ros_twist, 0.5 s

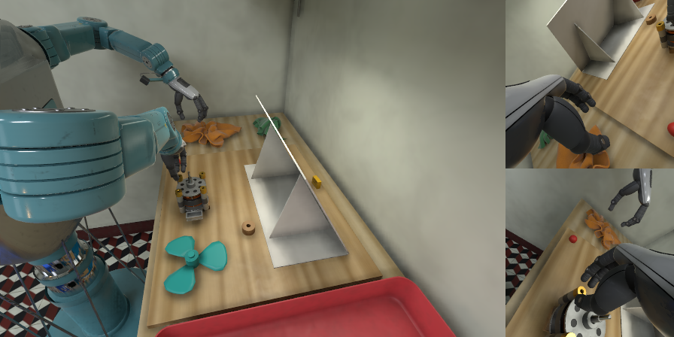R 386 36 126, 0 0 -100, 22 98 0, 22, tips 15 28 124, 23 65 126, 6 65 125. L 429 310 167, 0 0 -100, -92 39 0, 53, tips 15 -13 124, 24 -80 125, 6 -81 125. Base. Camera 482 -544 547, 16 79 -60, 98 -20 1

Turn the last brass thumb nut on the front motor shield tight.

right_twist: {linear: {x: -0.002, y: -0.002, z: -0.023}, angular: {x: 0.00, y: 0.00, z: 0.00}}
right_gripper: {position: 0.021}
right_thumb: {thumb_x: 0.000, thumb_y: -0.004, thumb_z: 0.000}
right_index: {index_x: 0.002, index_y: -0.002, index_z: 0.000}
right_middle: {middle_x: 0.001, middle_y: -0.003, middle_z: 0.000}
left_twist: {linear: {x: 0.000, y: 0.000, z: 0.000}, angular: {x: 0.00, y: 0.00, z: 0.00}}
left_gripper: {position: 0.053}
left_thumb: {thumb_x: 0.000, thumb_y: 0.000, thumb_z: 0.000}
left_index: {index_x: 0.000, index_y: 0.000, index_z: 0.000}
left_middle: {middle_x: 0.000, middle_y: 0.000, middle_z: 0.000}
cmd_vel: {linear: {x: 0.000, y: 0.000}, angular: {z: 0.000}}
